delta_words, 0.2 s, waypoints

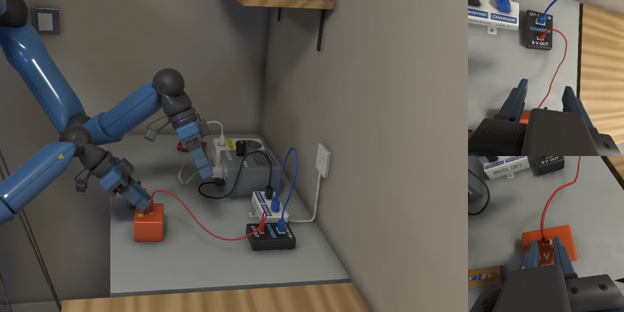R -178 692 1292, 71 70 6, 8 0 -100, 25. L -27 591 1280, 45 87 -21, 3 -26 -97, 60. Base. Camera 782, 3 39 92, 100 -7 0

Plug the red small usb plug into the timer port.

R left 15 up 14 near 1 tipaway 0 open 35 L right 0 B500500500
